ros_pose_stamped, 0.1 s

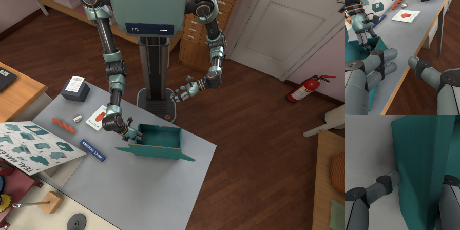R 558 -83 26, 5 36 -93, 12 92 37, 5, tips 0 -11 143, 12 11 146, -12 11 146. L 359 121 175, 16 -88 -44, -94 -1 -34, 15, tips 0 16 145, 12 -15 146, -12 -16 146. Base. Camera 834 51 914, -44 7 -90, 3 100 7
right_pose: {position: {x: 0.5581, y: -0.0826, z: 0.0257}, orientation: {x: 0.061, y: 0.981, z: 0.186, w: 0.012}}
right_gripper: {position: 0.0050}
right_thumb: {thumb_x: 0.0000, thumb_y: -0.0106, thumb_z: 0.1426}
right_index: {index_x: 0.0115, index_y: 0.0115, index_z: 0.1456}
right_middle: {middle_x: -0.0115, middle_y: 0.0115, middle_z: 0.1459}
left_pose: {position: {x: 0.3588, y: 0.1206, z: 0.1754}, orientation: {x: 0.537, y: -0.658, z: 0.464, w: 0.253}}
left_gripper: {position: 0.0149}
left_thumb: {thumb_x: 0.0000, thumb_y: 0.0165, thumb_z: 0.1452}
left_index: {index_x: 0.0115, index_y: -0.0153, index_z: 0.1462}
left_middle: {middle_x: -0.0115, middle_y: -0.0156, middle_z: 0.1463}
base: {forward: 0.0000, left: 0.0000, turn_left: 0.000}

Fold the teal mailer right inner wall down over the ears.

right_pose: {position: {x: 0.5671, y: -0.0776, z: 0.0257}, orientation: {x: 0.070, y: 0.979, z: 0.189, w: 0.011}}
right_gripper: {position: 0.0000}
right_thumb: {thumb_x: 0.0000, thumb_y: -0.0011, thumb_z: 0.1385}
right_index: {index_x: 0.0115, index_y: 0.0031, index_z: 0.1422}
right_middle: {middle_x: -0.0115, middle_y: 0.0025, middle_z: 0.1425}
left_pose: {position: {x: 0.3590, y: 0.1212, z: 0.1752}, orientation: {x: 0.537, y: -0.658, z: 0.464, w: 0.253}}
left_index: {index_x: 0.0115, index_y: -0.0154, index_z: 0.1461}
left_middle: {middle_x: -0.0115, middle_y: -0.0151, middle_z: 0.1460}
base: {forward: -0.0094, left: -0.0113, turn_left: 0.013}
